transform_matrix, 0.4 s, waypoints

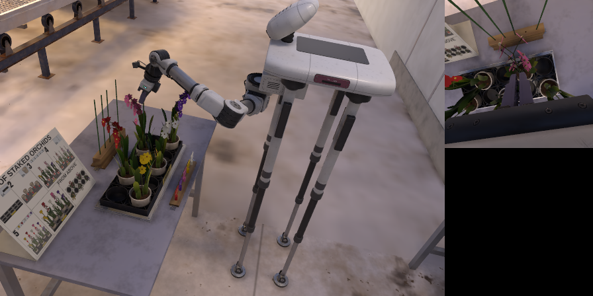R 728 216 330, 35 -1 -94, -1 -100 0, 4. Base. Camera 231 1442 1107, 7 -79 -61, -97 -19 13
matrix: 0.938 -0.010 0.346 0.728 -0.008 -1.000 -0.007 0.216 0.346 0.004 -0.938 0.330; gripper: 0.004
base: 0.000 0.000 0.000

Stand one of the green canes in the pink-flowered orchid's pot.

matrix: 0.938 -0.010 0.345 0.728 -0.008 -1.000 -0.008 0.216 0.345 0.005 -0.938 0.329; gripper: 0.026
